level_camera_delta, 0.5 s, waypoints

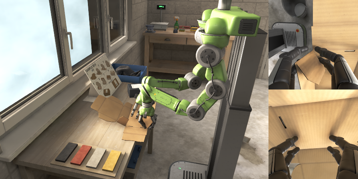R 17 799 1313, -32 94 7, -24 0 -97, 85, tips 18 -49 146, 18 52 146, -18 50 147, -18 -50 147. L 87 803 1155, 5 100 2, -97 4 23, 16, tips 19 11 144, 18 -21 146, -18 -19 145, -18 23 147. Base. Camera 822, 0 43 90, 100 0 0

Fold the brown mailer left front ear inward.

R503513503500500499497t500500500i500496502m500500500r500500500 L498498500501500499484t500480489i500528486m500530485r500465482 B500500500
